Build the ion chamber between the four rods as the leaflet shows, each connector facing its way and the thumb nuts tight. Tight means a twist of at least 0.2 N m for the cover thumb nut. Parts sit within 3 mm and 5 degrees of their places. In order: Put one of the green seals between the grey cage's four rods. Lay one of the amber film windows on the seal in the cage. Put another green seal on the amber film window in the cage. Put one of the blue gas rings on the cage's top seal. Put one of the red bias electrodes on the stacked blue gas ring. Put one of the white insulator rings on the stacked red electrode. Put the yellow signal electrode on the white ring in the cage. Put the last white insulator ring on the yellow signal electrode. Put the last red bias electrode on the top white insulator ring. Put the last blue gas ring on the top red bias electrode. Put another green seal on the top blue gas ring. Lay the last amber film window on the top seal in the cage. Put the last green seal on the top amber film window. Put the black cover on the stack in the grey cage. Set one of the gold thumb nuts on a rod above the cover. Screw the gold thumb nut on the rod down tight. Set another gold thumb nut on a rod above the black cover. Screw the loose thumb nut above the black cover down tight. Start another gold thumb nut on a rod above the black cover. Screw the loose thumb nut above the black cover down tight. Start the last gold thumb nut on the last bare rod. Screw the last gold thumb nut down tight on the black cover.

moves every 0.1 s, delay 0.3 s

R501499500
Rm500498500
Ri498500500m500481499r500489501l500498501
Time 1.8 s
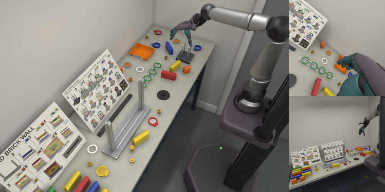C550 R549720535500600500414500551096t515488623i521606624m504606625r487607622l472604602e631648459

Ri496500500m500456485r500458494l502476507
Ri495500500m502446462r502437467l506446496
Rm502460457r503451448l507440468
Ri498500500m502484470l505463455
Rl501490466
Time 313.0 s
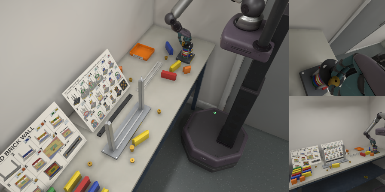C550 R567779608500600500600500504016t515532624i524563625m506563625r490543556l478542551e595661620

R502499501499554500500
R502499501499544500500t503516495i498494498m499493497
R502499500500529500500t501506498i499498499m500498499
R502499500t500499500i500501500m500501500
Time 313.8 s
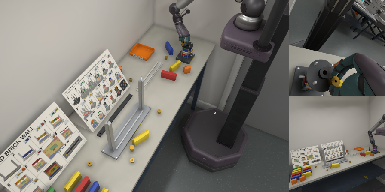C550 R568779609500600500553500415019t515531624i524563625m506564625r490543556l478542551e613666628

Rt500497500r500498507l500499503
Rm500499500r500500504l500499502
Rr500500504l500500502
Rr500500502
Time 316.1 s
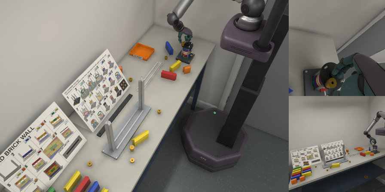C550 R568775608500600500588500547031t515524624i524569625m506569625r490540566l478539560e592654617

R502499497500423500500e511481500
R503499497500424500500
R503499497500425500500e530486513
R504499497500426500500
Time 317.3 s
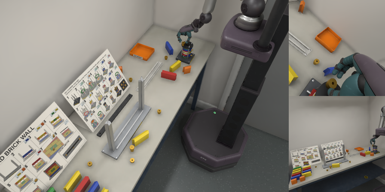C550 R568776608500600500407500536031t515524624i524569625m506569625r490540566l478539560e610640621

R501500499500500500500
hold
hold
R500503498i500501500
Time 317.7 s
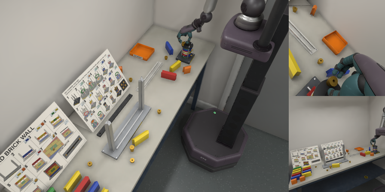C550 R568777608500600500403500526031t515524624i524569625m506569625r490540566l478539560e614641623

R499505497t500505499i500499500m500497499l501500499
R499505497t500505500i500497500m500495500l501500500
R500503498
Rt500503500i500497500m500496500
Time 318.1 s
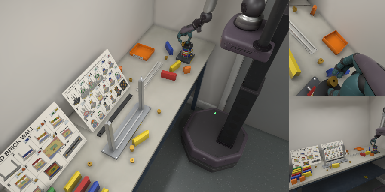C550 R568777608500600500404500526031t515524624i524569625m506569625r490540566l478539560e614642623

Rt500503500i500496500m500501500
Rt500503500m500501500
Rt500499500i500496500
Rt500504499i500499500m500496499l500500499
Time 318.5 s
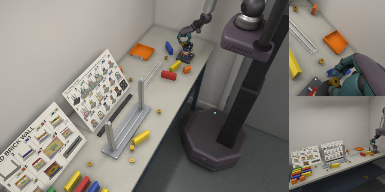C550 R568779608500600500404500526022t515529624i524566625m506565625r490540566l479539560e613643623

Rt501512496i499495498m500492497r500500498l500500498
Rt501514496i499494498r500500497l501500497
R501500499500502500500r500500497
R500499499500509500500m499493498r500500497l501500497
R500499499500520500500r500500497
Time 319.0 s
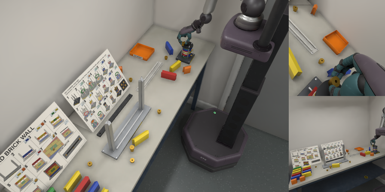C550 R568779608500600500404500526018t515531624i524563625m506565625r490540565l479539558e613643623

R499499499500535500500r500500497l500500498
R499499499500549500500t501513496r500500497l500500498e462506486
R499499499501557500500t502515495i499494498m500493497l500500498
R500499499501562499500t502518494i499494498m500492497r500501498l500501498
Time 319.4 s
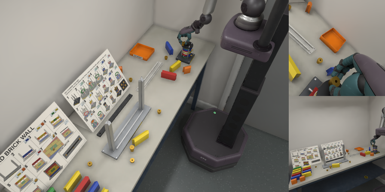C550 R568779608500600499407500537017t515531624i524563625m506564625r490540561l479539555e611643622

R501499499501563499500t503521493i499494498m500491496e464513484
R501499499501564499500r500501498l500501499
R501499499501564499500t503520493r499501499l500501499
R501499499500564499500r499501499e483515494
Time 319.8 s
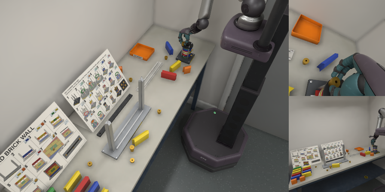C550 R567779608499600499444500583017t515531624i524561624m505563625r491540558l479539553e599645618

R501499499500564499500
R501499500500564500500r500502499l500501499
R500499500500564500500e503521508
R500499500499564500500
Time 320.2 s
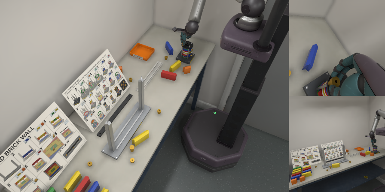C550 R567779608499600500508500600016t515532624i524561624m505563625r490541557l478541552e591649615

R501499500499564500500
R501499500499564500500
R501499500499564500500
R501499500499564500500
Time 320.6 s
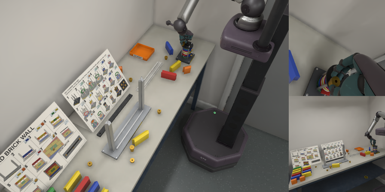C550 R567779608499600501569500573016t516532624i524562624m505564625r490543556l478542551e591655616

R501499500499564500500
R501499500499564500500t500519494i498492498
R502499499500564500500
R502499499500564500500
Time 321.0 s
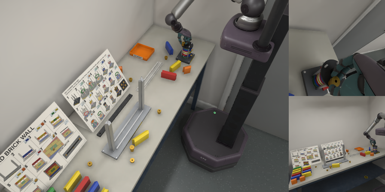C550 R567779609500600500599500513016t516532624i524562625m505564625r490543556l478542551e595662620

R502499499500563500500
R501499499499562500500
R501499499499554500500
R501499499499543501500t501515495i499495498m500493497
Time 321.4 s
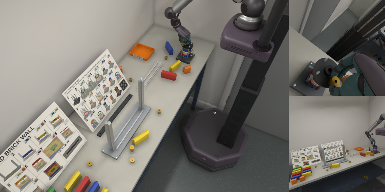C550 R568779609500600501585500447016t515532624i523562625m505563625r490543556l478542551e604666625

R501499499500528501500t500505498i500498499m500498499
Rt500499500i500501500m500501500
Rt500497500i500503500m500503500
Rt500495500i500505500m500505500
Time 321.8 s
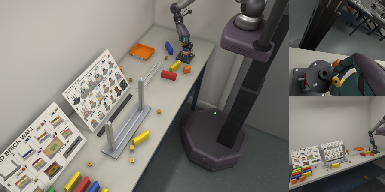C550 R568779609500600500543500410017t515532624i523562625m505564625r490543556l478542551e616668629

Rt500494500i500506500m500505500r500498503l500499504
Rt500496500m501502500r500498506l500499503
Rr500500505l501498505
Rr500500503l500500503
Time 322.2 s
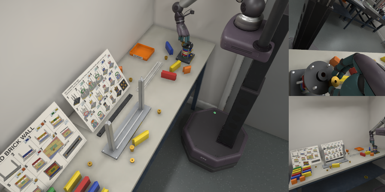C550 R568779609500600500535500406025t515527624i524566625m505568625r490543556l478541551e620668630

Rr500500502l500500503
Rr500500502l500500502
Rr500500502
Rr500500502l501500501
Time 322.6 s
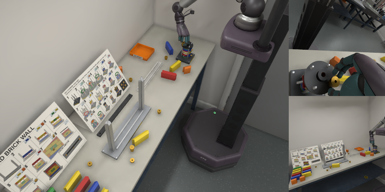C550 R568779609500600500535500406030t515524624i524570625m506569625r490541562l478540557e620668630

Rl501500501
Rr500499501
R500499499500499500500r500499501l500499501
R500495499500492500500r500499501
R499490498500482500500
R499489498500463500500
R499490498500445500500
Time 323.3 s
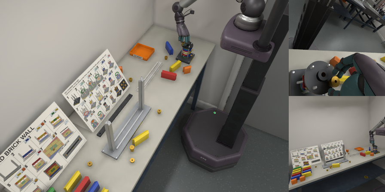C550 R568779609500600500536500407031t515524624i524570625m506569625r490540565l479539559e620668630

R499494498500432500500
R500496498500426499500
R500498498501424499500e459487481
R501498498501423499500
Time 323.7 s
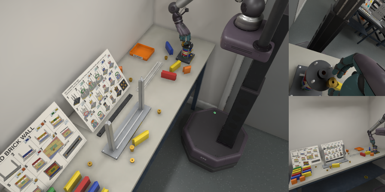C550 R567776608499600500569501428031t515524624i524570625m506569625r490540566l478539559e613666628

R501499498501423499500
R501499499501422499500
R501499499501422500500
R501499499500422500500e486474485
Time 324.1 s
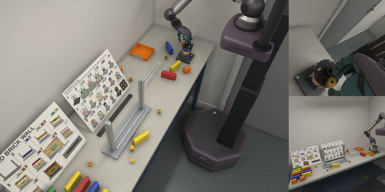C550 R567775608499600500600501500031t515524624i524570625m506569625r490540566l478539559e600662623

R501499498500423500500
R502499498500423499500e498476491
R502499498500423500500
R502499497500423500500
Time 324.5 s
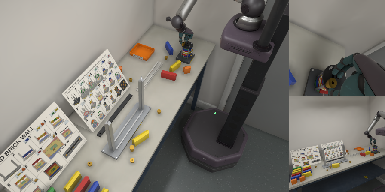C550 R567775608499600500567500574031t515524624i524570625m506569625r490540566l478539559e593654618

R503499497500424500500e520481505
R504499496500424500500
R504499497500426500500
R504500497500429500500e547489518
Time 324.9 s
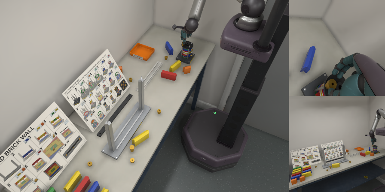C550 R567775609500600500492500600031t515524624i524570625m506569625r490540566l478539559e593647615

R505504498500442500500e544497518
R506507500500457500500
R505506500500474500500
R503504500
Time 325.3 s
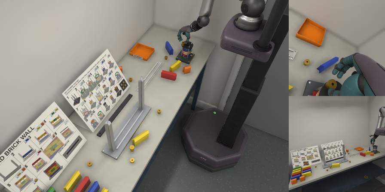C550 R567775608500600500424500565031t515524624i524570625m506569625r490540566l478539559e602641618

hold
hold
R501500500
hold
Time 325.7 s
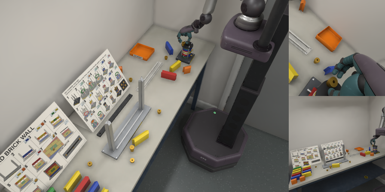C550 R568777608500600501408500540031t515524624i524570625m506569625r490540566l478539559e611642622

Rt500502500i500498500m500498500
R501503499t501506499
R501505498t500503500i500497500m500496500
R501505498t500503500i500497500m500496500
Rt500502501i500497501m500496501
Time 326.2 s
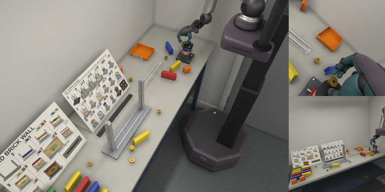C550 R568777608500600500408500539030t515525624i524569625m506569625r490540566l478539559e612642622

Ri500497500m500501500
Rt500503500i500495500
Rt500504500i500499500
Rt500505500
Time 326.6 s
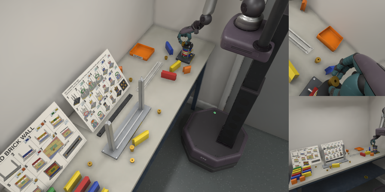C550 R568778608500600500408500539022t515529624i524566625m506565625r490540566l478539559e612644623

Rt500507498i499495498m500496499
Rt502517494i498488497m499490497r500500497l501501498
Rt502521492i498486496m499489496
R501500500500501500500r500500497l501501497
R501499500500509500500t503521492m500490496r500500497
R500499500500519500500r500500497l500500498
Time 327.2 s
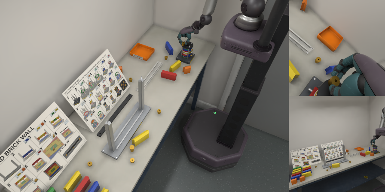C550 R568779608500600500408500539017t515533624i524564625m506565625r490540565l479539559e612644623

R500499499500533500500r500500497l500500498
R499499499500544500500e468509489
R500499499500552500500t503523491i497487495m500490496r500501497l500501498
R500499500501556500500t503527489i497486495m500489496l500501498
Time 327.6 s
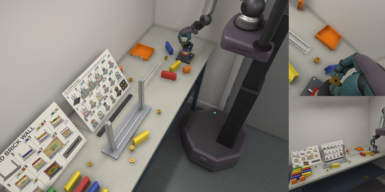C550 R568779608500600500411500546016t515533624i524563625m506564625r490540561l479540556e610644622

R501499500501558499500t504530487i497485495m500488495l500501498e470513489
R501499500501558499500t504532486m500487495r499501498l500501498
R501499500500559499500i498485494
R501499500500559499500r500501499e487517497
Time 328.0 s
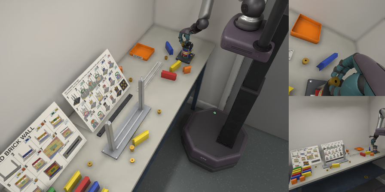C550 R568779608499600499444500583016t515532624i524562625m506563624r490541558l479541553e600647619

R501499500500559500500
R501499500500558500500r500502499
R501499500500558500500
R501499500500559499500e505521508
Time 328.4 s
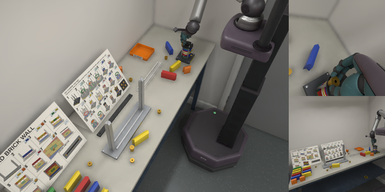C550 R567779608499600500503500600015t514532624i524561625m506563625r490542556l478542551e594651617

R502499500499559499500
R502499500499559500500t506532486m499487494
R502499500499559500500
R502499500500559500500
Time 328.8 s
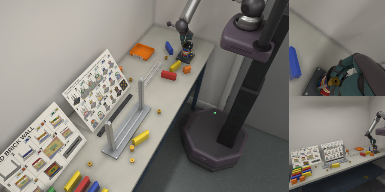C550 R567779608499600501560500580015t514533624i525561625m506563625r490543555l478542551e593657618

R502499500500559500500
R502499500500558500500
R503499500499558500500
R503499500499559500500t508532486e532516515
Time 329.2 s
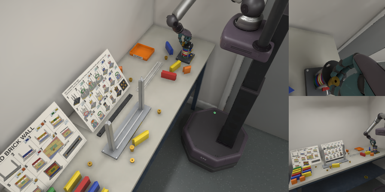C550 R567779608500600500596500529015t514532624i525561625m506563625r490543555l478542551e597663621

R503499499499559500500
R502499498500559500500t512532486m499486494
R502499498500559500500
R502499498500558500500t517532486
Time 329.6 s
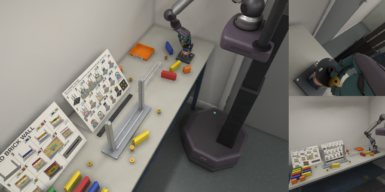C550 R567779609500600500595500469015t510533624i525560625m506564625r490543555l478542551e604668625

R502499498499551500500
R502499498499541501500
R501499498499527501500
Rt516532485i496490496m500484493
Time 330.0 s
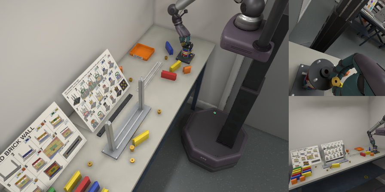C550 R568779609500600501559500419014t509533624i525559624m505564625r490543555l478542551e615671629

hold
R499499497
Rt518532485m499483492
hold
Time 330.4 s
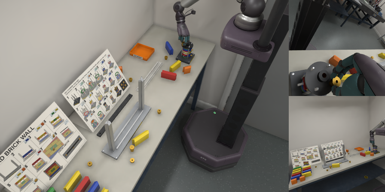C550 R568779609500600500528500404013t509533624i524557624m506565625r490543555l478542551e624671631

Rt513525490i498492497m500487494
Rt505509498i499497499m501496499
Rt500499500i500501500m501501500
Rt500497500i500503500m500503500
